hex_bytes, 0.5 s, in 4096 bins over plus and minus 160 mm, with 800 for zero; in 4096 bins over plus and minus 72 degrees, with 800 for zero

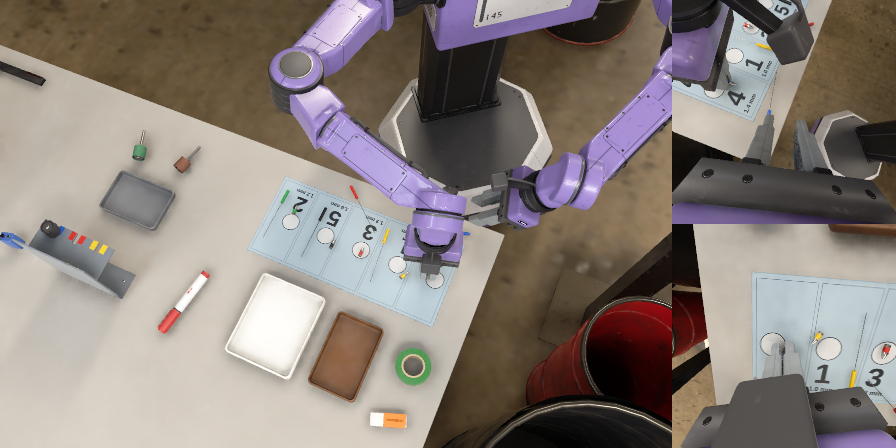R 87 1138 365, -2 99 -14, -99 0 17, 6. L 181 1091 461, -59 80 12, 21 0 98, 28. Camera 1152, -7 92 38, 100 7 0

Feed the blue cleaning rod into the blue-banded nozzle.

85181767998080E8DDFFF8816B98F5800800800B38
